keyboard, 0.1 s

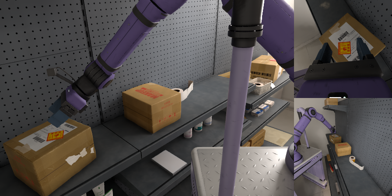R -307 310 599, -77 57 -28, -35 -1 94, 70. Camera 517, -3 41 91, 100 6 0

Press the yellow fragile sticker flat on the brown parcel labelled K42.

> d11 r13 w4
